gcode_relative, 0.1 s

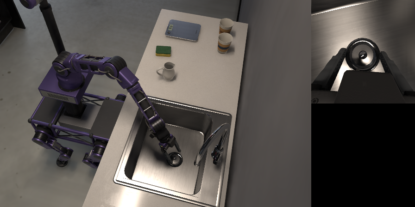R 709 -248 44, 46 -17 -87, -34 -94 0, 72. Camera 776 -946 1533, -14 55 -82, 97 26 1

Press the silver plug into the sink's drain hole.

G91 G1 X-6.4 Y2.5 Z19.6 A0.0 B0.0 C0.0 S79.7
